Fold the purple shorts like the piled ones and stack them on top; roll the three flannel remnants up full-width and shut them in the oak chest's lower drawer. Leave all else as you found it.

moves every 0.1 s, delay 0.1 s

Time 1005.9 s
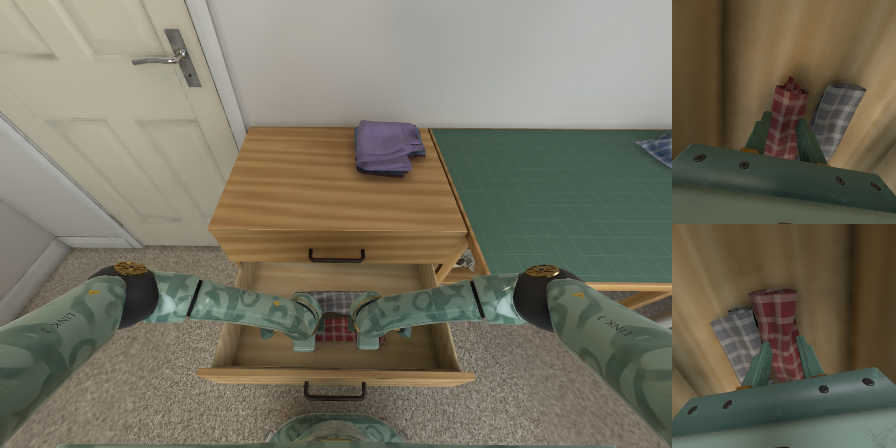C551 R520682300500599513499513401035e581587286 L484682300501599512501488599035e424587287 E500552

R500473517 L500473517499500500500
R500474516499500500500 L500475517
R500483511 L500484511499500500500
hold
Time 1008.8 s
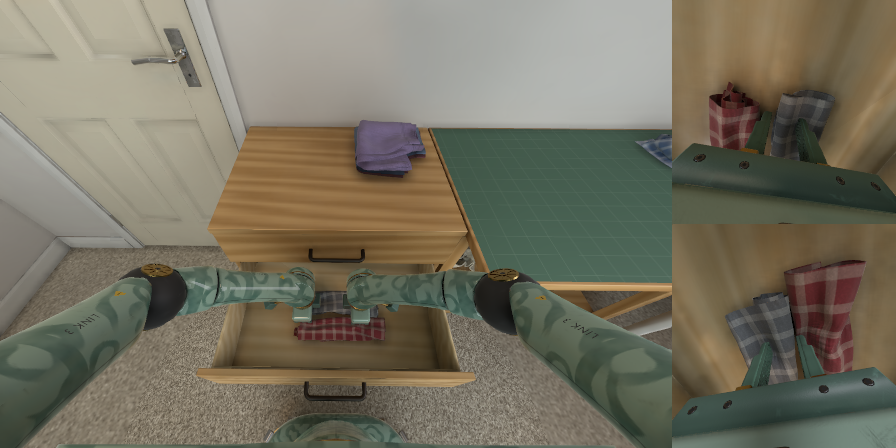C551 R517693316500599510499510401035e567591285 L480693318500599510501490599035e434589287 E500552

hold
hold
R500501499 L500501499
R500502499 L500502500
hold
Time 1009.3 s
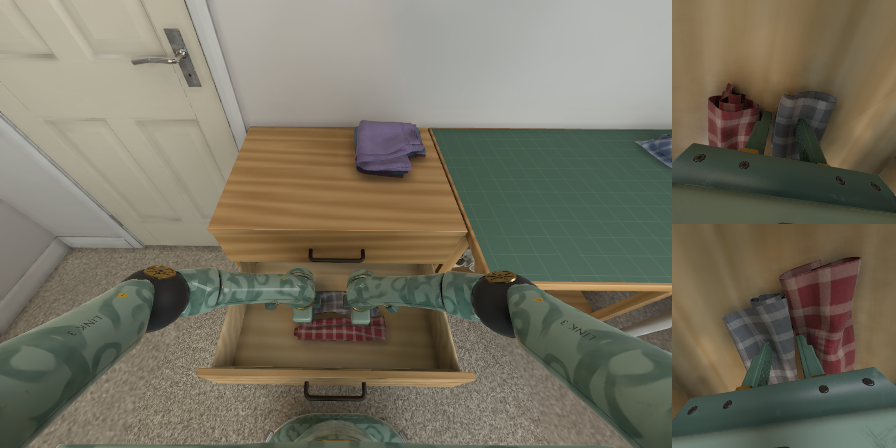C551 R517694316500599510499510401035e566591285 L480694318500599510501490599035e434590286 E500552

R500501500
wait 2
R500502500 L500502499
R500503500
L500503500
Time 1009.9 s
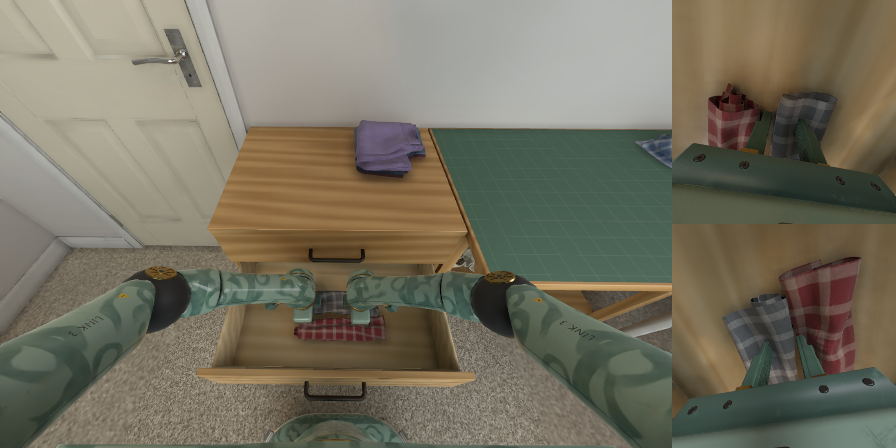C551 R517694316500599510500510401035e566592285 L480694319500599511501489599035e434590287 E500552

hold
hold
R500503499500500500493 L500503499500500500493
R500503498 L500503498
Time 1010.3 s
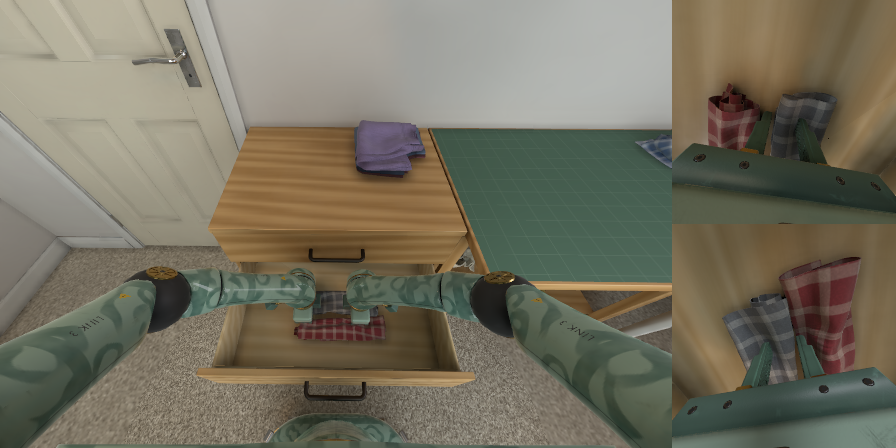C551 R517694316500600510500510400031e566592285 L480694319500599510501490599035e435590287 E500552

R500502497501501500490 L500503496500500500491
R500502495501501500490 L499502494
R501502495500500500491 L499503493499500500490
R501502494500500500491 L499503493499500500490
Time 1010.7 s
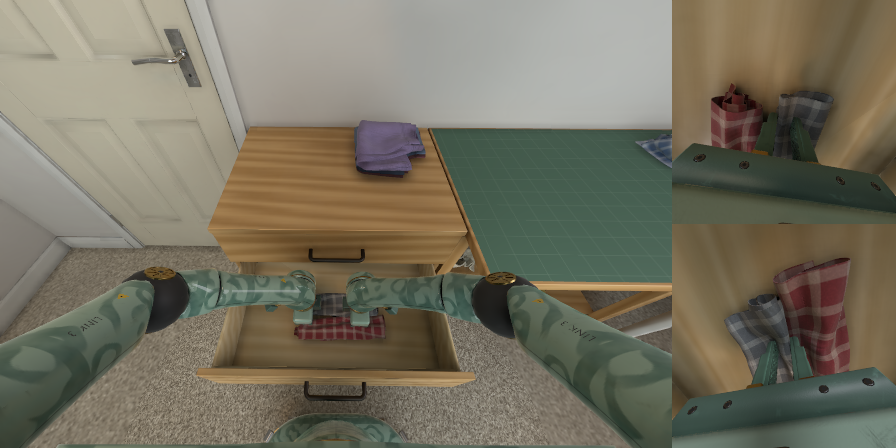C551 R517694315500599511499511401012e566592284 L481694317500599511501489599013e434590286 E500552

R502503494500500499494 L499503494499500500494
R501503493499500499495 L499504493499500500494
R501504494 L499505494
R502504495499500500500
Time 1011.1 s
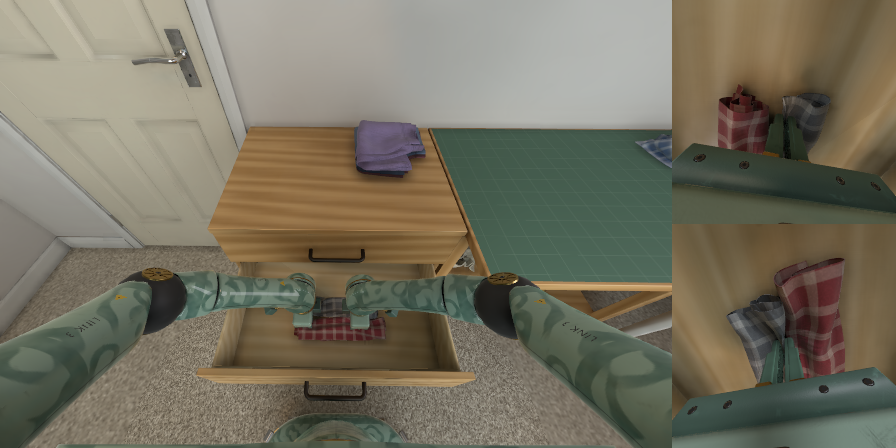C551 R517694313500599511499511401005e567592284 L481694316500599511501489599005e433590286 E500552

hold
hold
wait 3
R502494499501500500500 L499493496501500500500
R502485500502500500500e510491507 L499484495502500500500
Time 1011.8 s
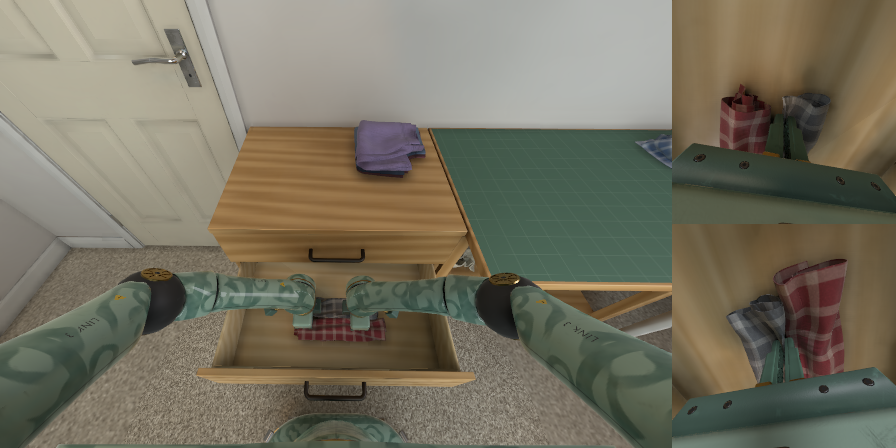C551 R517694313500599511499511401005e568592284 L481694315500599511501489599005e433590286 E500552

R501478503503500499500e511487509 L499477497503500500500
R500477502503500499500e511488508 L499476497503500500500
R500477500 L499476496
R501476498 L499476496
